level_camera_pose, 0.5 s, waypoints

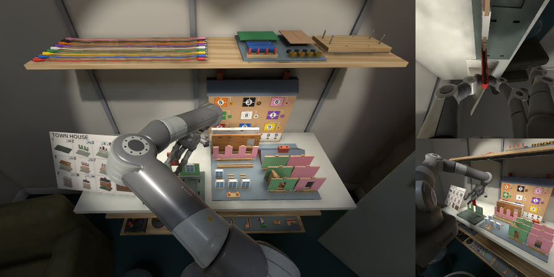R -161 694 605, -61 79 -8, 3 -7 -100, 5, tips 0 -16 175, 30 99 175, 0 13 177, -30 94 177. Base. Camera 890, 0 70 72, 100 0 0
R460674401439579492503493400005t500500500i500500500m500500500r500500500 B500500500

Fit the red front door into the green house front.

R461675401438578492503493400000t500520490m500467482
